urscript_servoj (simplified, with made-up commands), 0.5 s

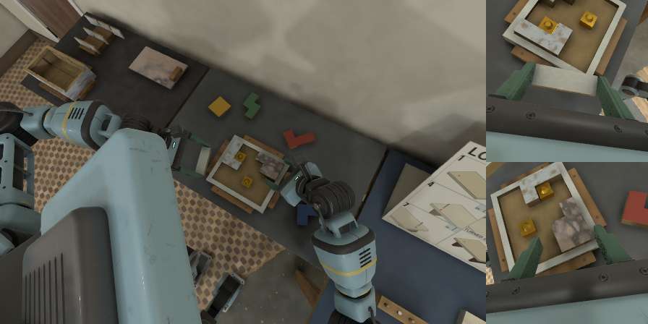R joints 76 34 -40 104 -102 74 -30, 543 -91 67, 16 70 -70, 97 -23 0, 75. L joints 113 60 -93 125 -94 41 -10, 462 128 70, 21 -64 -74, -95 -31 0, 88. Torso joints 326. Base. Camera 370 -159 746, 21 24 -95, 52 -85 -10
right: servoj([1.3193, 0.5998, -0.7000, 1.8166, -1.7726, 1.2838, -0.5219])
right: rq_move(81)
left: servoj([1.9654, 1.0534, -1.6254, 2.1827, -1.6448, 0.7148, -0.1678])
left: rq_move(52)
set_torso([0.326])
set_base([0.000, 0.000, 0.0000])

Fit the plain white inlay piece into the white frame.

right: servoj([1.1695, 0.7662, -0.6258, 2.0952, -2.0370, 1.2135, -0.0668])
left: servoj([1.8719, 0.8508, -1.5578, 2.3380, -2.3238, 0.9752, 0.7843])
left: rq_move(72)
set_base([0.000, 0.000, 0.0001])
